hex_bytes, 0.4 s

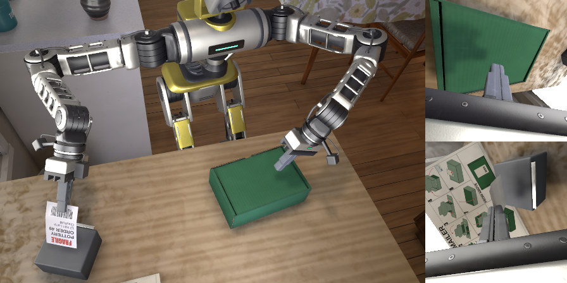R -306 765 359, -12 69 -71, 12 72 68, 0. L 237 816 523, -46 86 -20, -80 -50 -33, 0. Base. Camera 952, 5 81 59, 100 -6 0

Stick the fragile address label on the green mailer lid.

7FC7AE7CB7DD7FE800FFF800800800800800800FF9800800800
